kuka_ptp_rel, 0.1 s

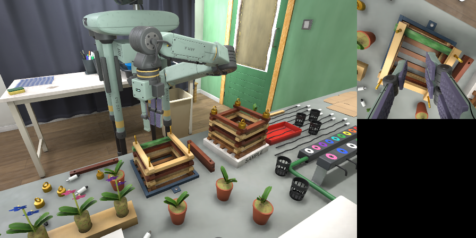R joints -46 107 63 120 62 103 75, 568 -116 172, 0 -1 -100, -41 91 -1, 28. Torso joints 581. Base. Camera 1097 -297 471, -79 41 -46, 47 88 -1

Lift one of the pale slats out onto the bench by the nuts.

PTP_REL {A1 -2.87, A2 0.15, A3 0.95, A4 -0.91, A5 0.39, A6 -0.11, A7 10.29}
SET_torso({t1 0.9})
